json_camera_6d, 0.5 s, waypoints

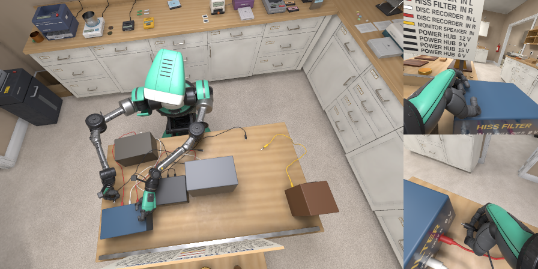R -499 374 1048, 38 69 62, -93 29 24, 0, tips 18 35 106, 19 56 108, 7 45 63, -10 43 56, -22 42 51. L -326 405 916, -58 73 36, -39 -64 67, 15, tips 21 -26 105, 17 -69 108, 6 -43 74, -10 -40 66, -21 -39 60. Base. Camera 1110, -5 -42 -90
{"right": {"position": [-0.499, 0.374, 1.048], "rotation": [0.017, 0.659, -0.752, -0.926, 0.293, 0.236], "gripper": 0.000, "thumb": [0.018, 0.035, 0.106], "index": [0.019, 0.056, 0.108], "middle": [0.007, 0.045, 0.063], "ring": [-0.010, 0.043, 0.056], "little": [-0.022, 0.042, 0.051]}, "left": {"position": [-0.326, 0.405, 0.916], "rotation": [-0.715, -0.249, -0.654, -0.389, -0.635, 0.667], "gripper": 0.015, "thumb": [0.021, -0.026, 0.105], "index": [0.017, -0.069, 0.108], "middle": [0.006, -0.043, 0.074], "ring": [-0.010, -0.040, 0.066], "little": [-0.021, -0.039, 0.060]}, "base": [0.000, 0.000, 0.000]}

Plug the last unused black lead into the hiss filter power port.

{"right": {"position": [-0.496, 0.393, 1.042], "rotation": [0.040, 0.749, -0.661, -0.930, 0.270, 0.249], "gripper": 0.000, "thumb": [0.022, 0.058, 0.091], "index": [0.024, 0.034, 0.091], "middle": [0.007, 0.045, 0.063], "ring": [-0.010, 0.043, 0.056], "little": [-0.021, 0.041, 0.051]}, "left": {"position": [-0.329, 0.411, 0.925], "rotation": [-0.723, -0.257, -0.642, -0.384, -0.623, 0.681], "gripper": 0.024, "thumb": [0.012, -0.016, 0.106], "index": [0.017, -0.070, 0.108], "middle": [0.006, -0.043, 0.074], "ring": [-0.010, -0.040, 0.066], "little": [-0.021, -0.039, 0.060]}, "base": [0.000, 0.000, 0.000]}
